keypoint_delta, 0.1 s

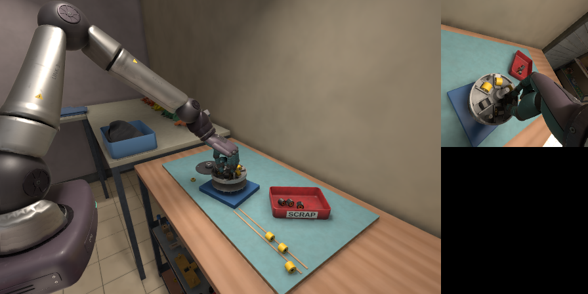R 9 382 670, 0 100 0, 98 0 -20, 11, tips 15 28 124, 16 66 126, 6 43 74, -10 40 66, -21 39 60. Base. Camera 502, -1 41 91, 100 3 0

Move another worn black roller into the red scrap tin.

R500512500496500501505500499t500500500i500499500m500500500r500500500l500500500 B500500500
